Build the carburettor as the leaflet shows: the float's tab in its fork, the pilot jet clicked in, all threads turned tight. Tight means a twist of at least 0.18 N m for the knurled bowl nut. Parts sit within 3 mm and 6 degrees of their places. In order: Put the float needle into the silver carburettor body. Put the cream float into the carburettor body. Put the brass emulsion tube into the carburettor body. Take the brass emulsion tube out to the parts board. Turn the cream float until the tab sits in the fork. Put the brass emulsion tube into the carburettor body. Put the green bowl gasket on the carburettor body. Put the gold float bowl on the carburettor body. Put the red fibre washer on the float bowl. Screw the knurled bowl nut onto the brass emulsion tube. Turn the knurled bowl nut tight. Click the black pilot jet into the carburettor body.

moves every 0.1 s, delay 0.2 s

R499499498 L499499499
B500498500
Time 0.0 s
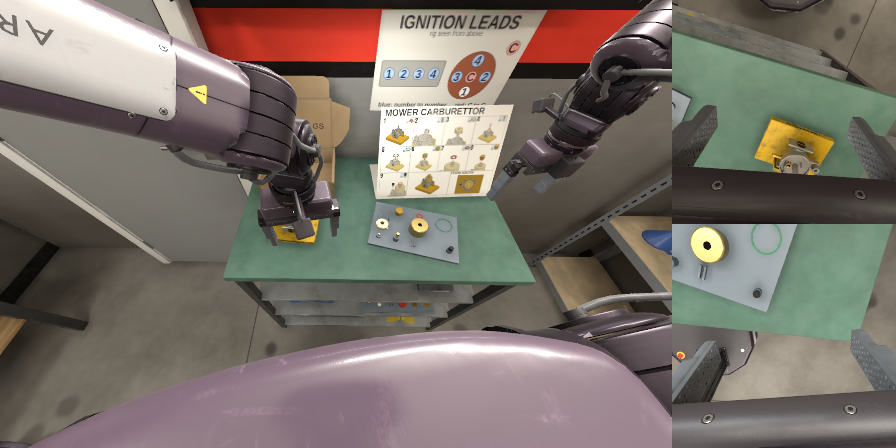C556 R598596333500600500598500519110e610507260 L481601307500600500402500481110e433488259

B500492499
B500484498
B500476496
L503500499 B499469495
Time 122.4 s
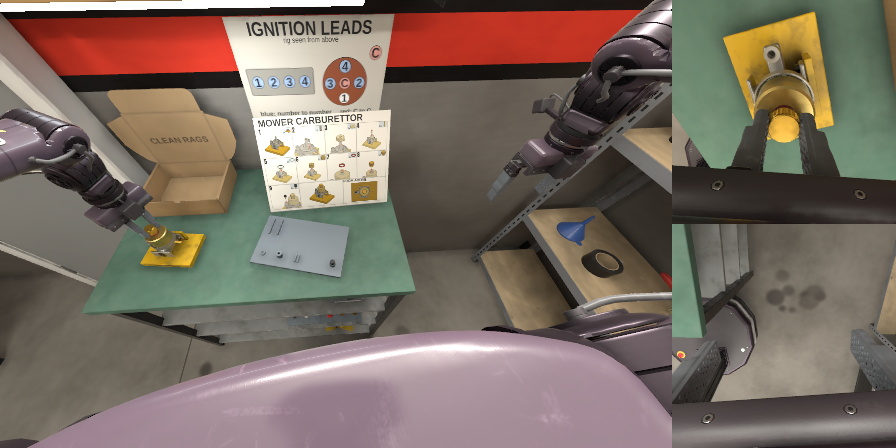C556 R598596332500600500598500519110e610507260 L372631329500600500547500589025e379537258

L500498499500555500500e501502502
L500498499500556500500
L500498499500555500500e502501504
L500498499500555500500
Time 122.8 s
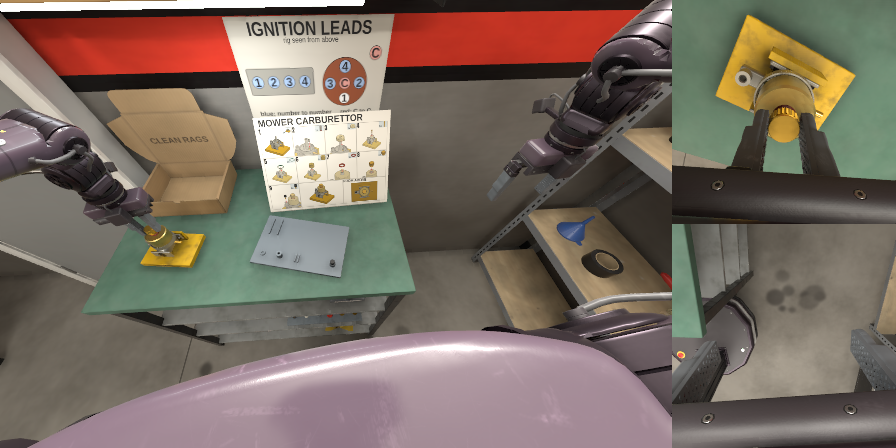C556 R598596332500600500598500519110e610507260 L372631329500600500597500525025e379537258

L500498499500555500500e502501504
L500498499500555500500
L500498499500555500500e502501503
L500498499500552500500
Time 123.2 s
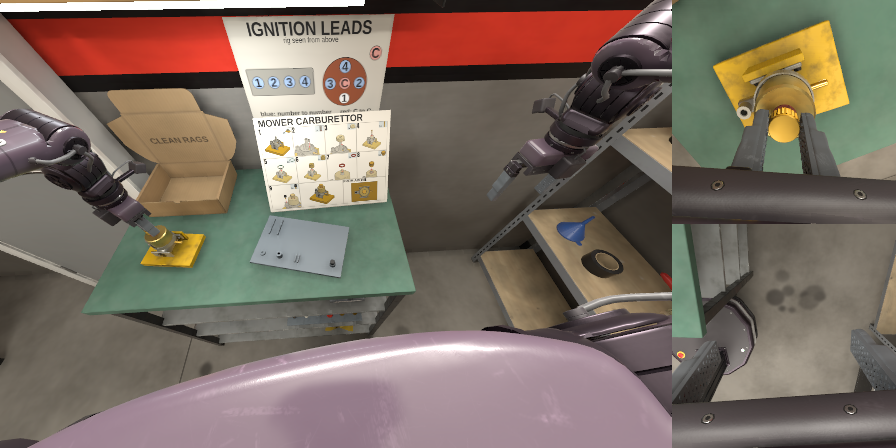C556 R598596332500600500598500519110e610508260 L372631329500600500583500445025e379537258

L500498499500532500500
L500498499500511500500
L500498499500502500500
hold
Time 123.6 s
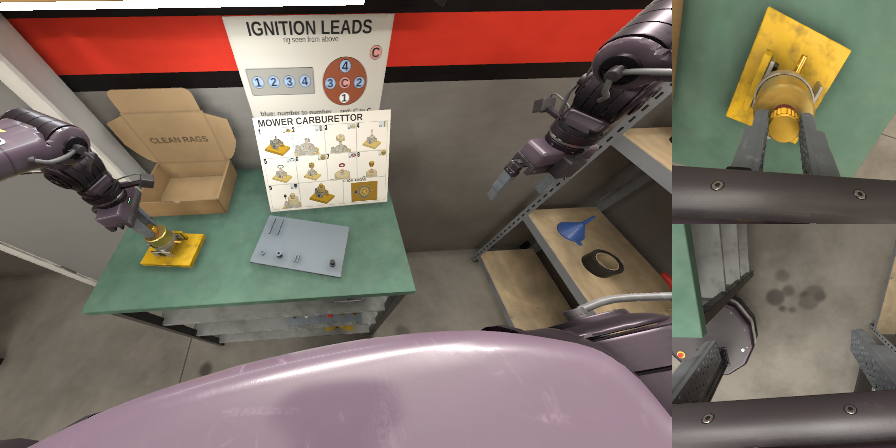C556 R598596332500600500598500519110e610507260 L372631329500600500529500404025e379536259

hold
L500498499500500500510
L500498499500500500509
hold
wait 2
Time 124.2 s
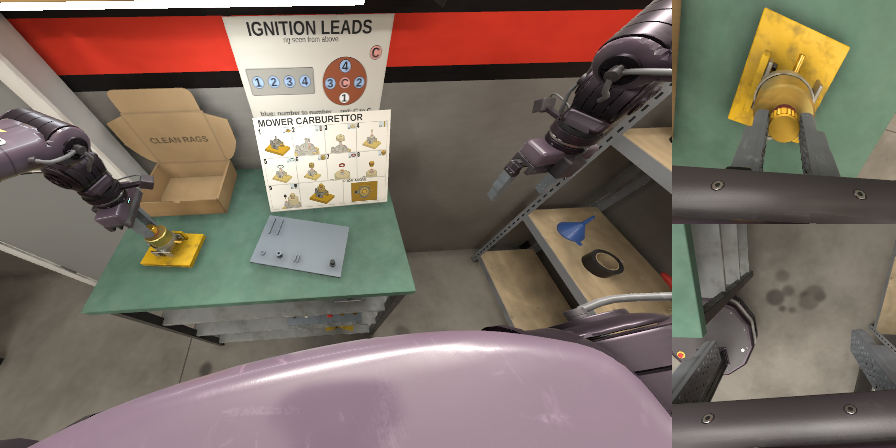C556 R598596332500600500598500519110e610507260 L372631329500600500527500404025e379536259

hold
L501500498500496500500
L501500498500476500500
L500500498500456500500
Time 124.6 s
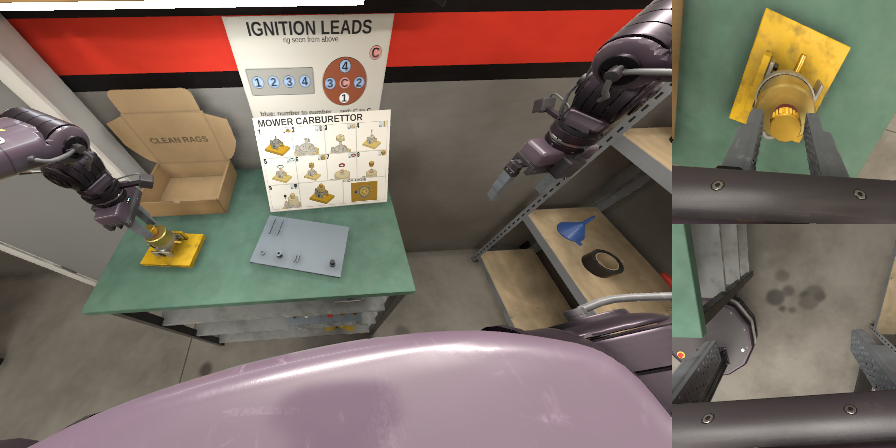C556 R598596332500600500598500519110e610507260 L371630329500600500527500404034e379535259

L499500498500447500500
L500499499500445500500
L501499499500445500500
L500500499500445500500
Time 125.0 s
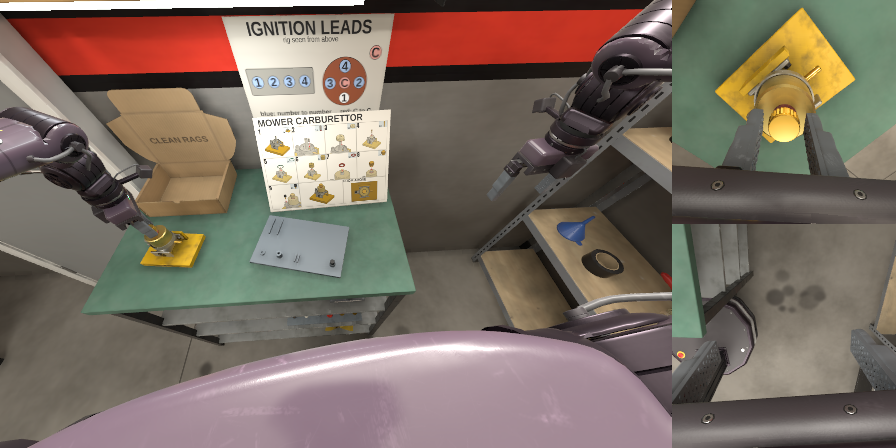C556 R598596332500600500598500519110e610507260 L371630329500600500580500440034e378539258

L500500498500445500500
L500499498500445500500e500504501
L500499499500445500500e502498503
L500499499500445500500
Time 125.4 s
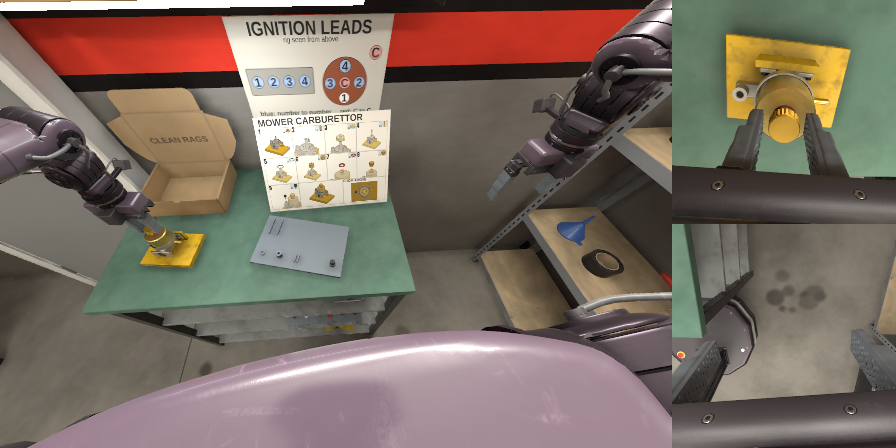C556 R598596332500600500598500519110e610507260 L372630329500600500600500509034e377542258

L501499499500444500500e502500503
L500500499500445500500
L500499499500445500500e502499503
L500499498500445500500e502498503
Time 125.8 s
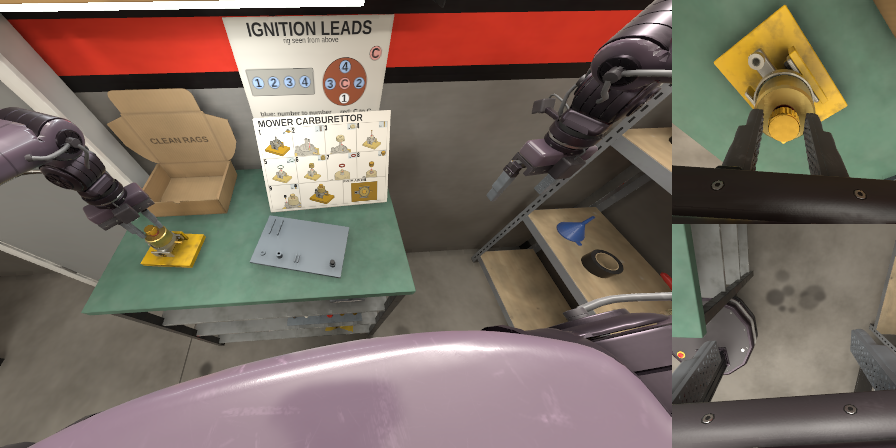C556 R598596332500600500598500519110e610508260 L372631329501600500559500581034e377542258

L501499499500445500500
L501500498500445500500e502500504
L500500499500445500500
L500498499500445500500e502501504
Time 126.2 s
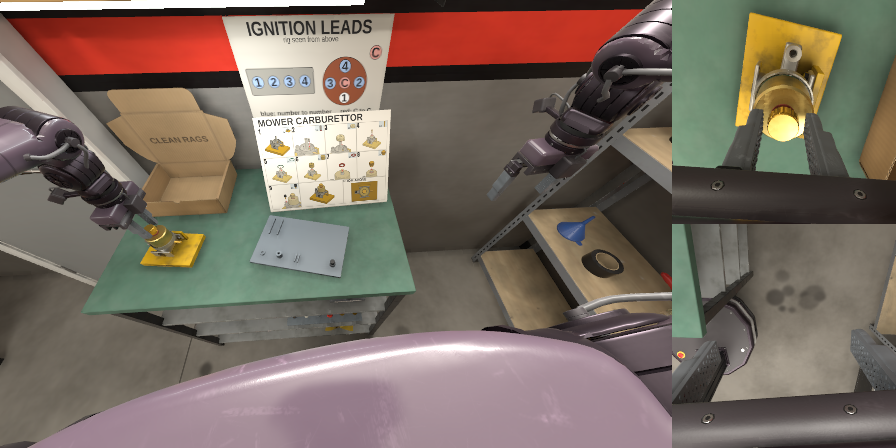C556 R598596332500600500598500519110e610507260 L372630329500600500480500598034e377543257

L500500498500444500500e503498505
L500499499500445500500
L500499499500445500500e502502504
L500500498500445500500
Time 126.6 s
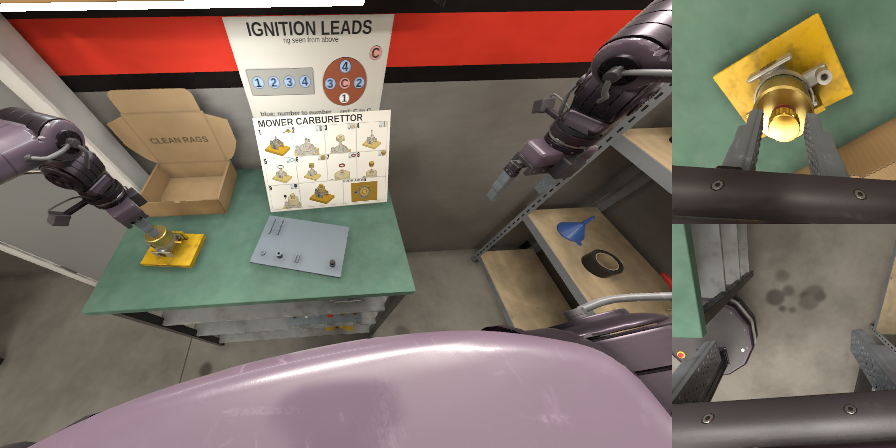C556 R598596332500600500598500519110e610508260 L372631329500600500414500551034e377542257

L501499499500445500500e503499505
L500499498500445500500
L500499499500445500500e502502504
L500500498500449499500
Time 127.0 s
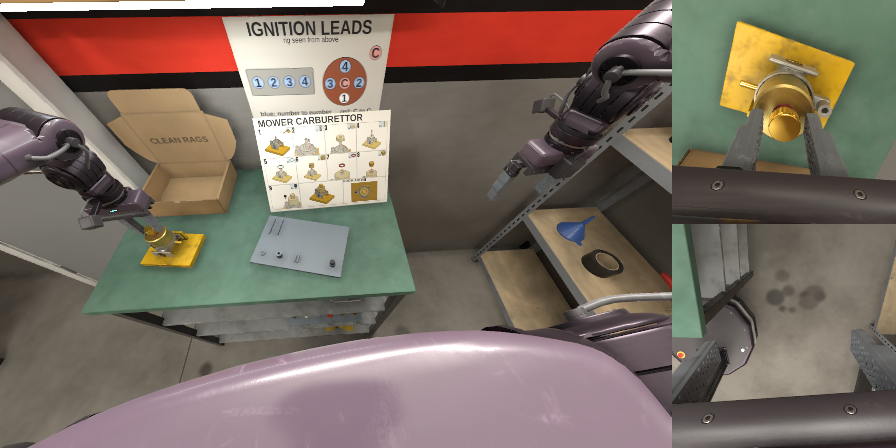C556 R598596332500600500598500519110e610507260 L372631329500600500405500470034e377543258

L500499499500468500500
L500499498500488500500
hold
L500500499501501500466
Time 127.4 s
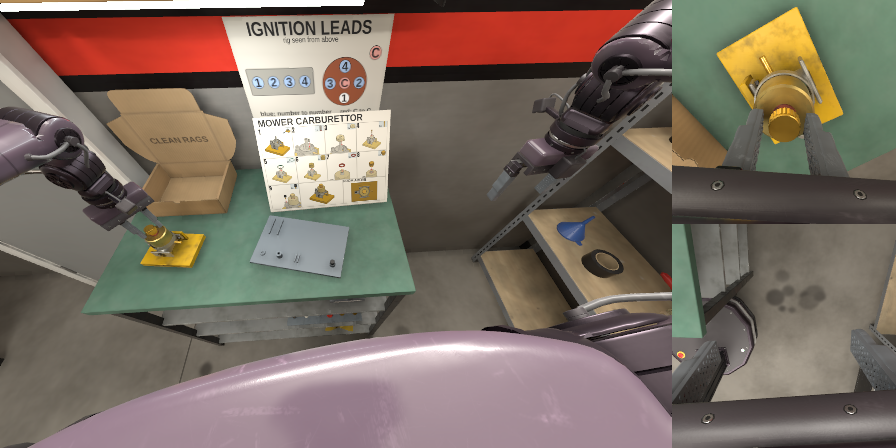C556 R598596332500600500598500519110e610507260 L371631329500600499445500416034e377544258

hold
L500499499500500500500
hold
hold
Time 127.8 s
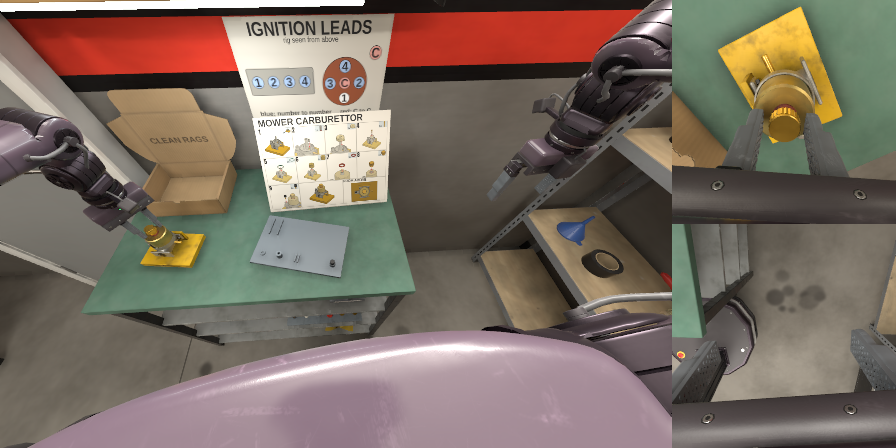C556 R598596332500600500598500519110e610507260 L372631329500600500446500416034e376544257

hold
L500499499500504500500
L500499499500523500500
L500499499500544500500e503493503
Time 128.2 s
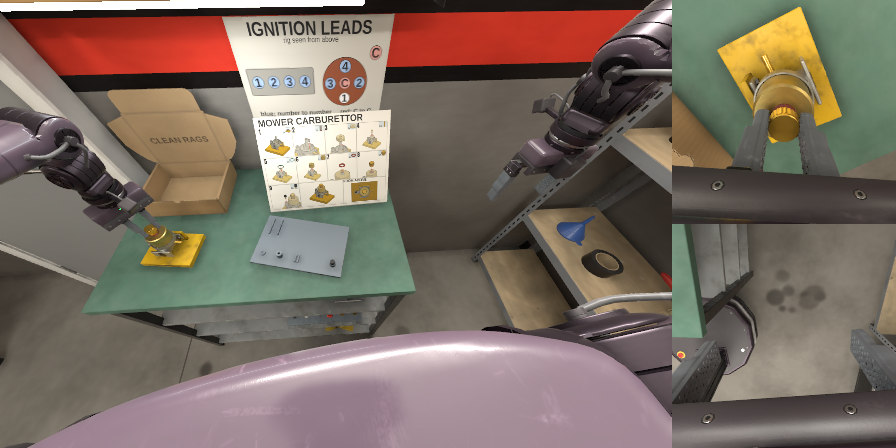C556 R598596332500600500598500519110e610507260 L372631329500600500447500415025e377544257

L500499499500554500500
L501499499500555500500
L501499499500555500500
L500499499500555500500e505491506
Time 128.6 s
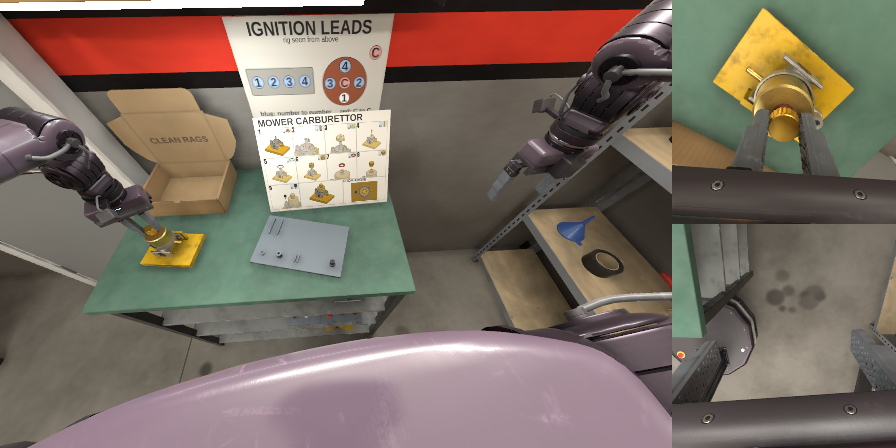C556 R598596332500600500598500519110e610507260 L371630329500600500410500456025e377542258

L500499499500555500500
L500499499500555500500
L500499499500555500500
L500499499500555500500
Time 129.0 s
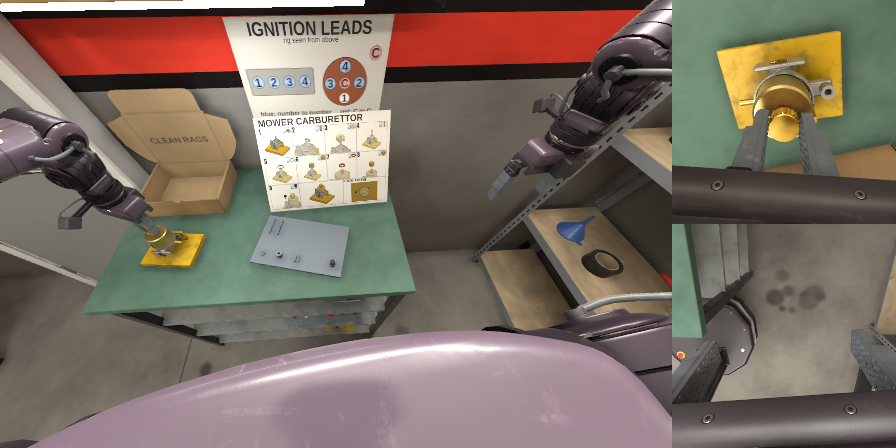C556 R598596333500600500598500519110e610507260 L372631329500600500407500537025e378539258

L500499499500555500500
L500499499500555500500e501502502
L500499499500555500500
L500499499500555500500e501502502
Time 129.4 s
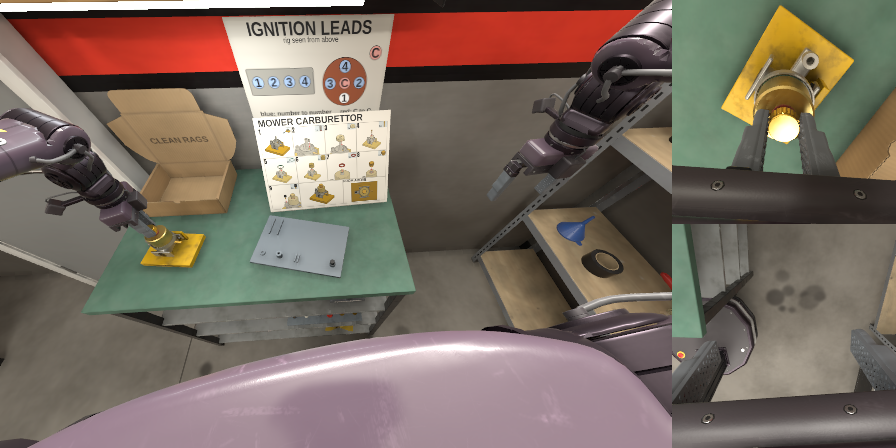C556 R598596333500600500598500519110e610507260 L372631329500600500465500594025e379536259

L500499499500556500500
L500499499500555500500e502500503
L500499499500555500500
L500498499500555500500e501501502
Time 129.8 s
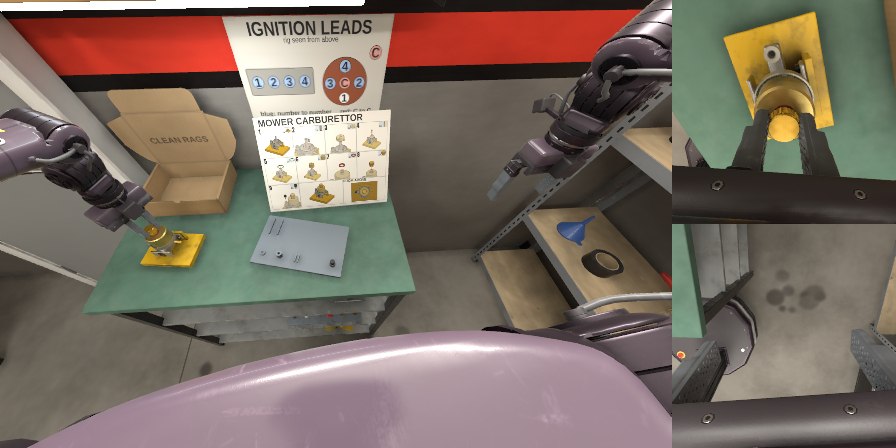C556 R598596332500600500598500519110e610507260 L372631329500600500556500583025e379537259

L500498499500556500500
L500498499500555500500e502501504
L500498499500555500500
L500498499500555500500e502500503
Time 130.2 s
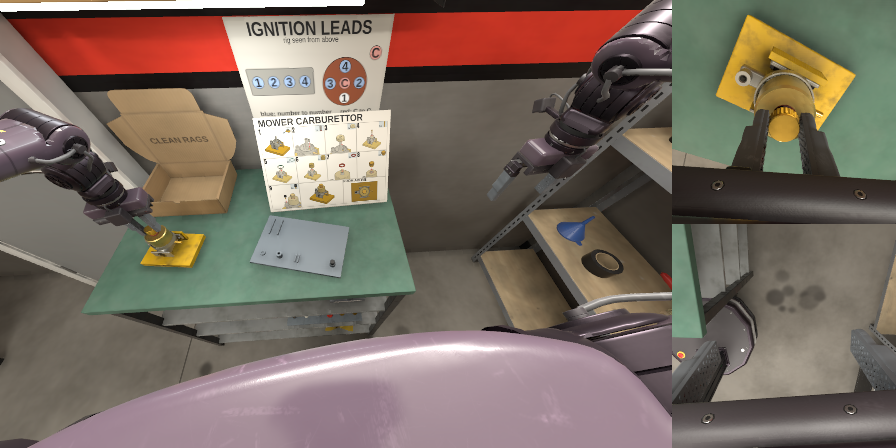C556 R598596332500600500598500519110e610507260 L372631329500600500597500525025e379536258

L500498499500555500500
L500498499500555500500e501503503
L500498499500556500500
L500498499500552500500
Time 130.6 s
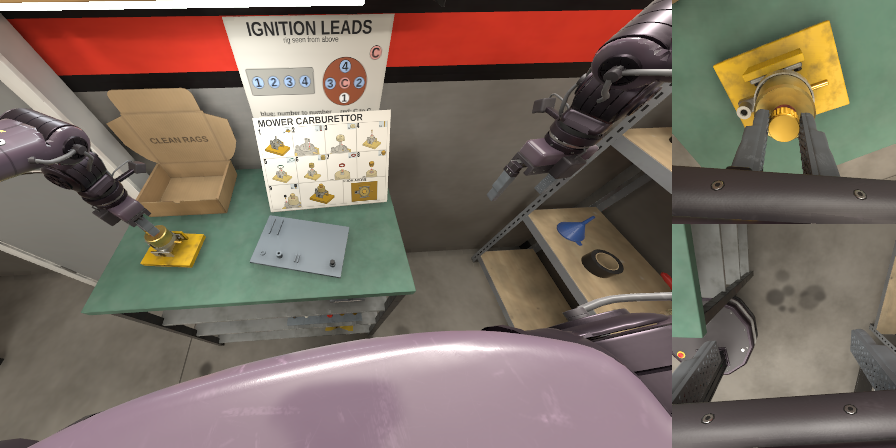C556 R598596332500600500598500519110e610507260 L372631329500600500583500445025e379536258

L500498499500532500500
L500498499500511500500
hold
hold
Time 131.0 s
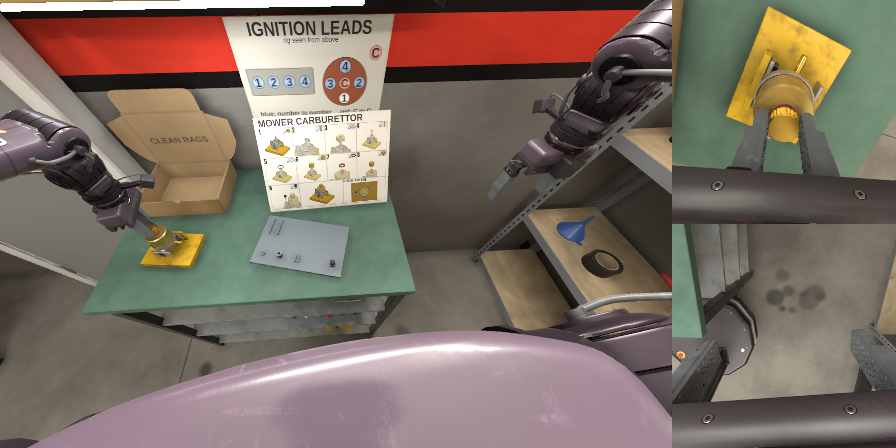C556 R598596332500600500598500519110e610507260 L372631329500600500529500404025e379535259

L500498499500500500510
hold
hold
hold
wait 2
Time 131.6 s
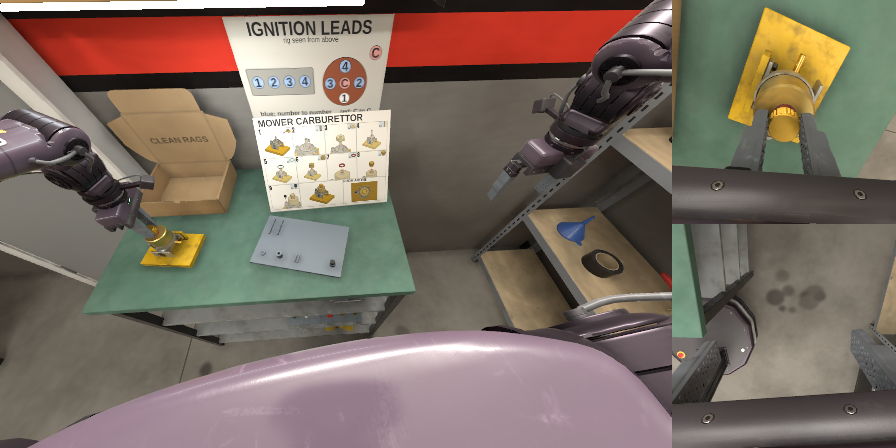C556 R598596332500600500598500519110e610507260 L371631329500600500527500404033e379535259

L501500498500496500500
L501500498500477500500
L500500498500457500500
L499500498500448500500
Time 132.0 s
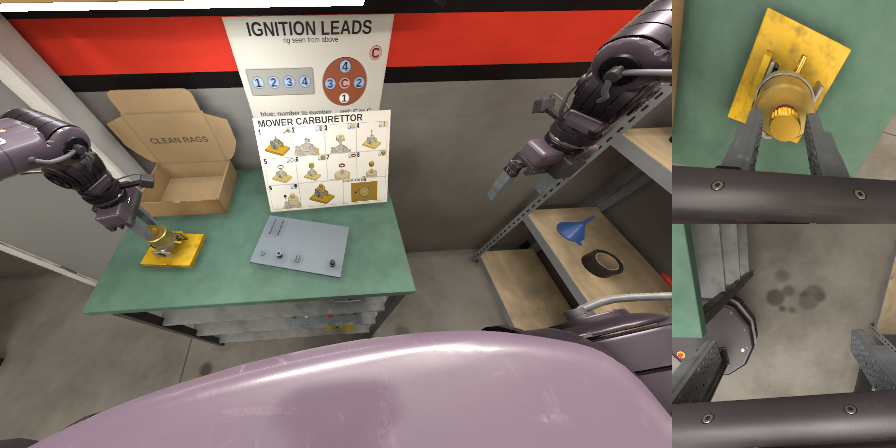C556 R598596332500600500598500519110e610507260 L372630329500600500534500406035e379535259

L500500499500447500500
L500500499500446500500e501506504
L500499498500446500500
L501499499500446500500
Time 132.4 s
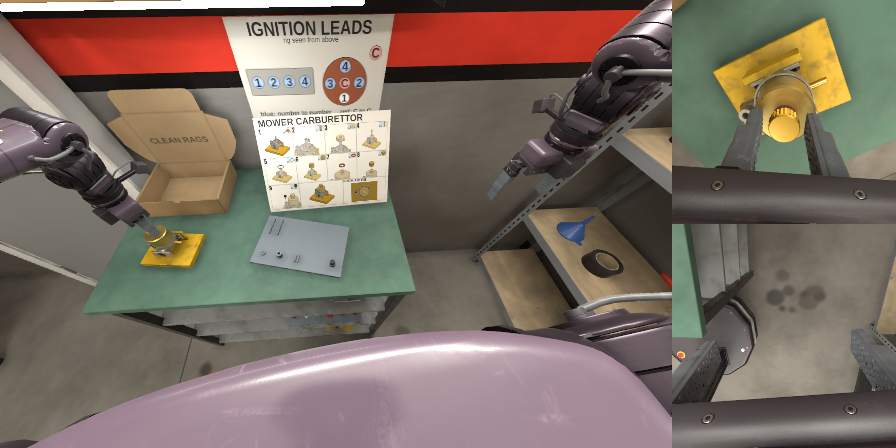C556 R598596332500600500598500519110e610507260 L372631329500600500590500457035e378539258

L500499498500446500500
L500499498500447500500
L500500498500447500500e501502502
L500500499500446500500e502497502
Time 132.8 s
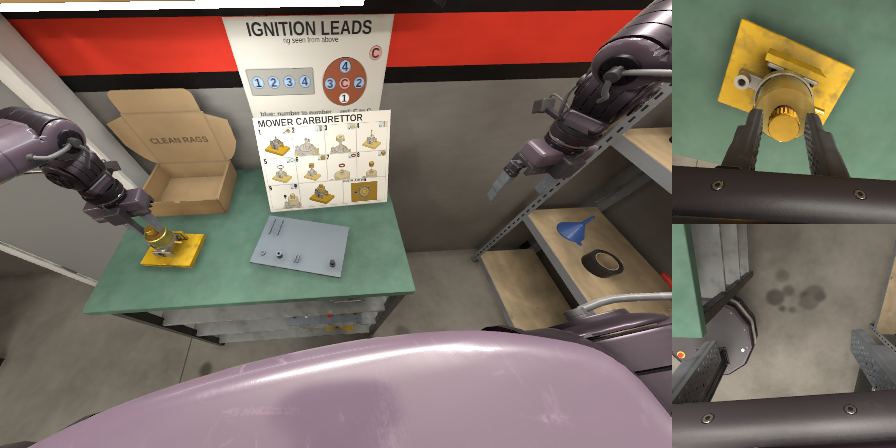C556 R598596332500600500598500519110e610508260 L371630329500600500593500536035e377542258

L501499500500446500500
L501499499500446500500e502499503
L500499499500446500500
L500498499500447500500e502499503
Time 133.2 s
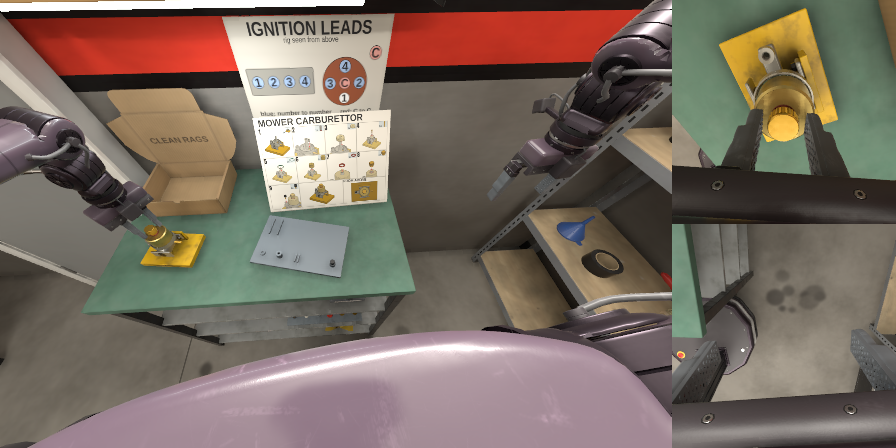C556 R598596332500600500598500519110e610507260 L372631329501600500537500593035e377543258

L500500498500446500500
L501499499500446500500e501502502
L500500498500446500500e502498503
L500499499500447500500
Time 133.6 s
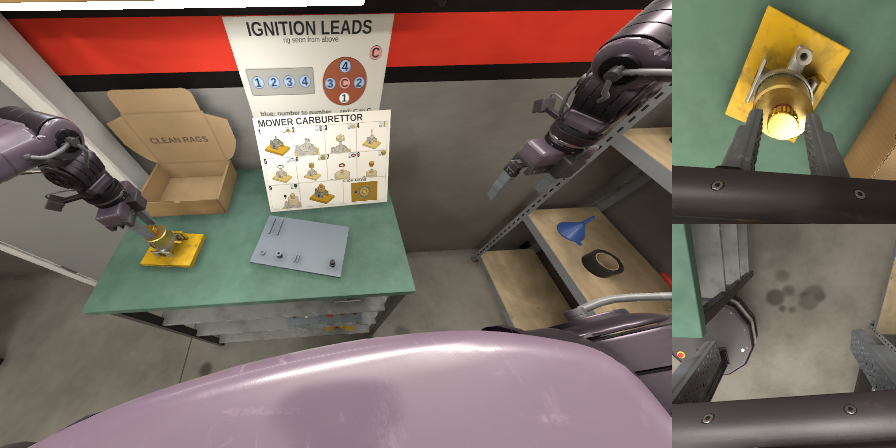C556 R598596332500600500598500519110e610507260 L372630329500600500458500591035e377542257

L500499499500446500500e503499505
L500500498500446500500
L501499499500450500500e502501504
L500500498500469500500
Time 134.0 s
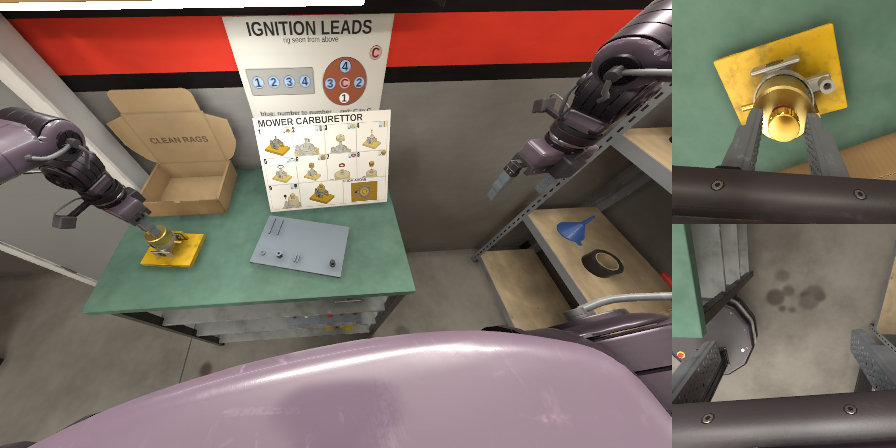C556 R598596332500600500598500519110e610507260 L371630329500600500405500531035e377542257

L500499499500489500500
hold
L500499499500501500465
hold
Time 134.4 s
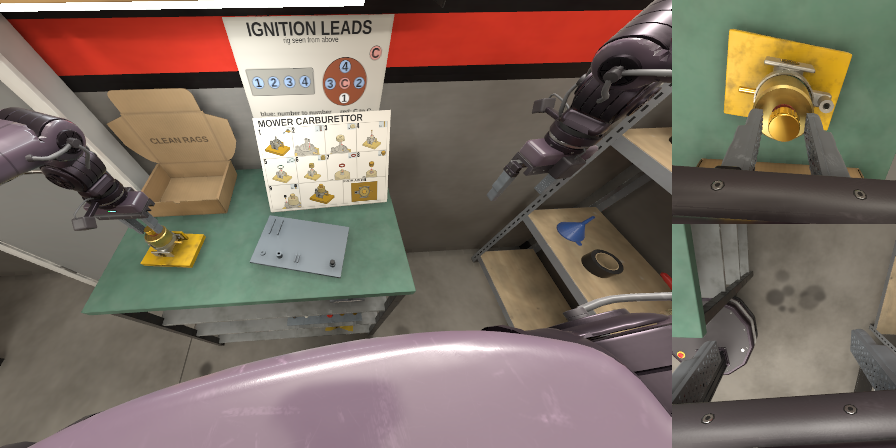C556 R598596332500600500598500519110e610507260 L372631329500600500400500493035e377543258

hold
hold
hold
hold
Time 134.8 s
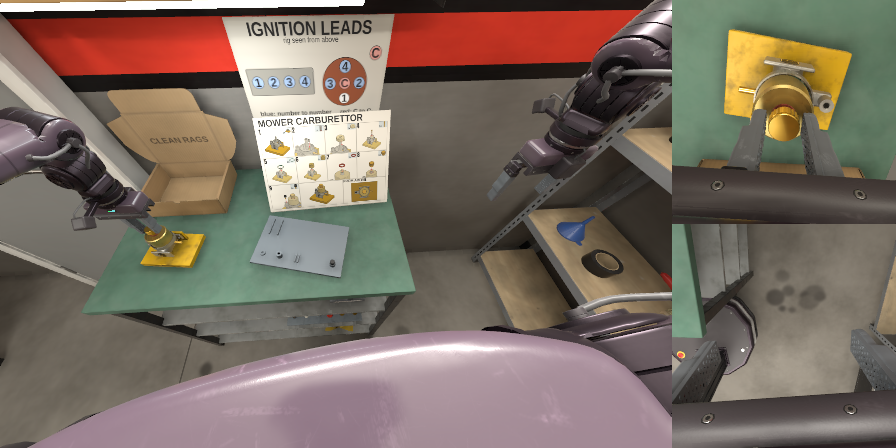C556 R598596332500600500598500519110e610508260 L372631329500600500400500494026e377542258

L500499499500503500500
L500499499500522500500
L500499499500543500500
L500499499500552500500e504492504
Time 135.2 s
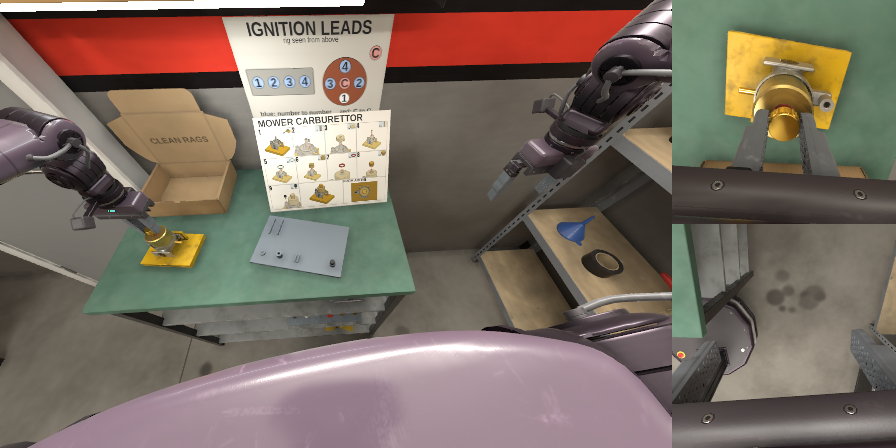C556 R598596332500600500598500519110e610508260 L371631329500600500400500500025e377542258

L500499499500553500500
L500499499500554500500
L500499499500554500500
L500499499500554500500e505491505
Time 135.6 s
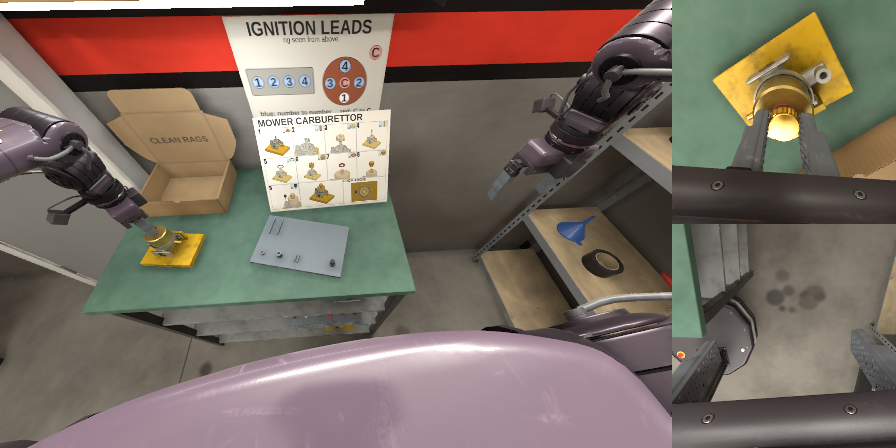C556 R598596332500600500598500519110e610507260 L372630329500600500429500570025e378539258

L500499499500553500500e503495503
L500499499500553500500
L500499499500554500500e502501504
L500499499500554500500
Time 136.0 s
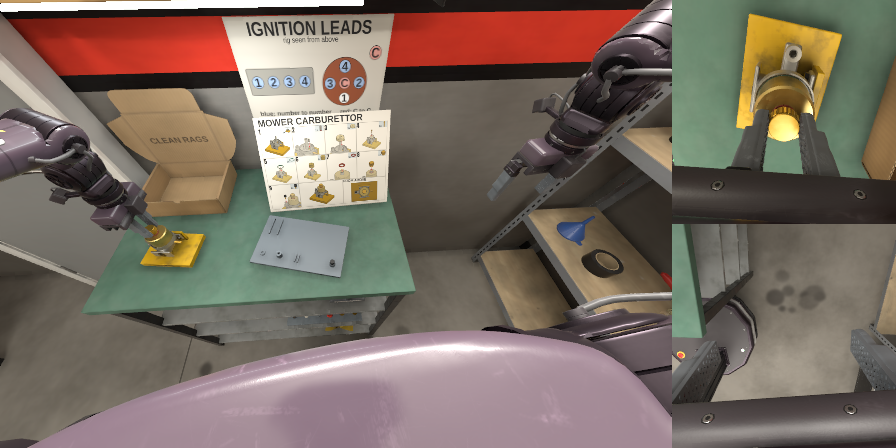C556 R598596333500600500598500519110e610507260 L371631329500600500502500600025e378537258

L500499499500554500500e502501504
L500499499500554500500
L500499499500553500500e502502504
L500499499500553500500
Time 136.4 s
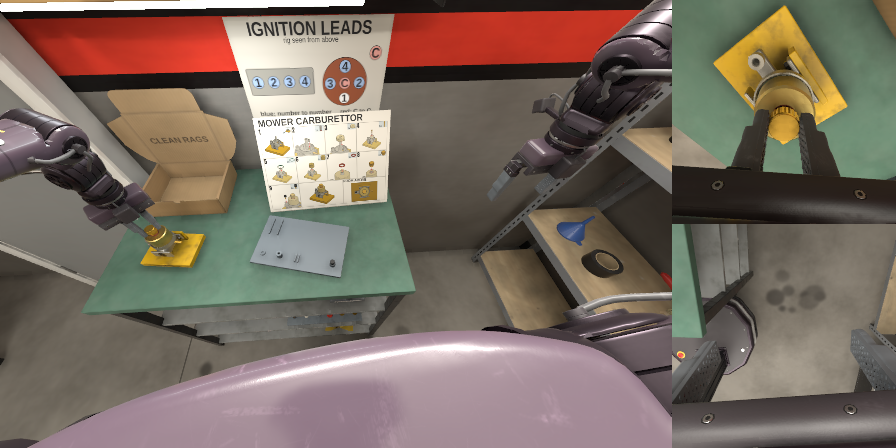C556 R598596332500600500598500519110e610507260 L372631329500600500581500558025e379536258

L500499499500554500500e502502504
L500499499500554500500
L500499499500554500500e502501504
L500499499500554500500
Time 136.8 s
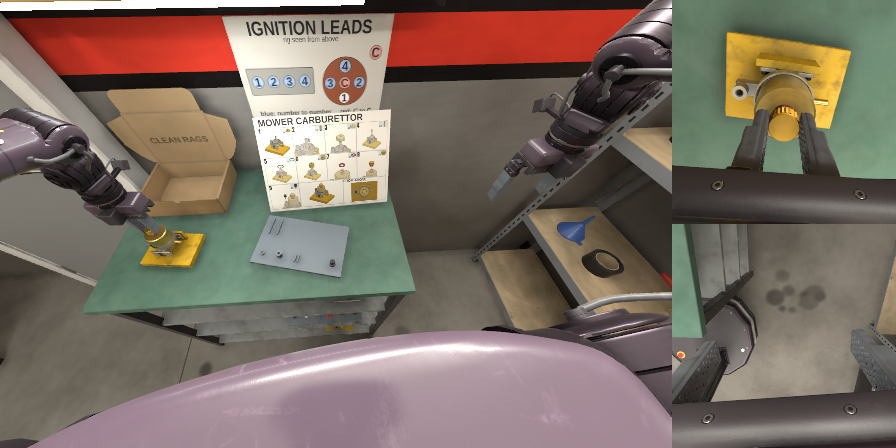C556 R598596332500600500598500519110e610507260 L372630329500600500600500492025e379536258

L500499499500550500500e501503503
L500499498500532500500
L500499498500512500500
hold
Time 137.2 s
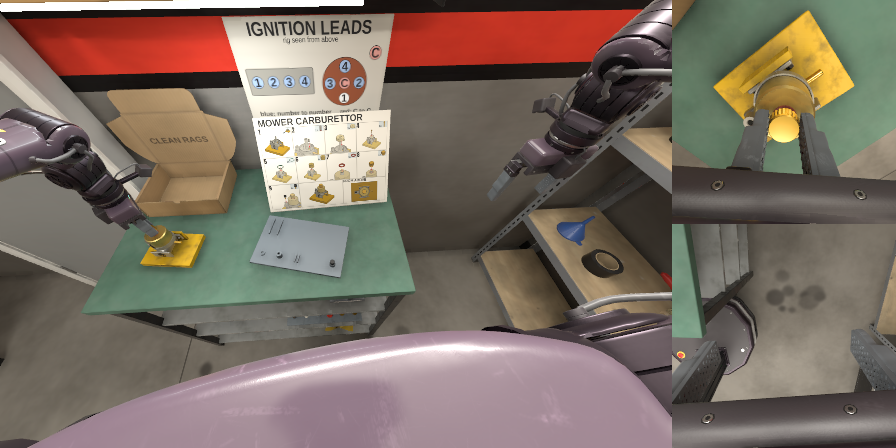C556 R598596332500600500598500519110e610507260 L372631329500600500568500427025e379537259

L500499499500502500500
hold
L500499499500503500500
L500499498500509500500
L500499498500515500500
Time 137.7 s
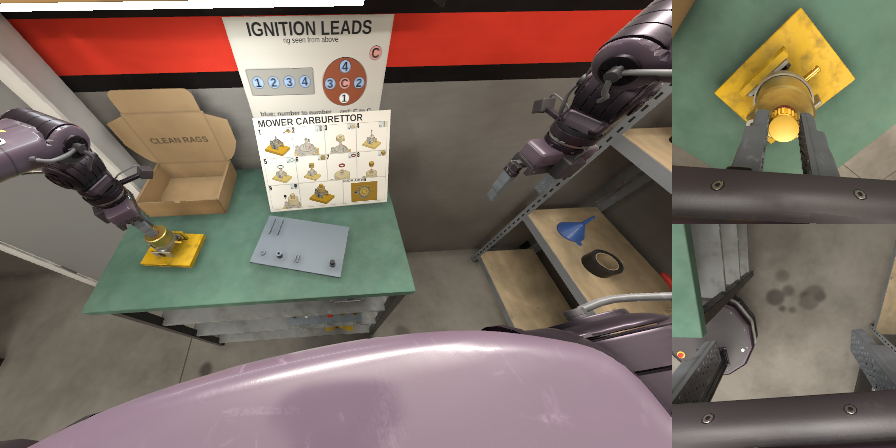C556 R598596332500600500598500519110e610508260 L372631329500600500565500424025e379537259

L500499499500512500500
hold
hold
L500499499500510500500
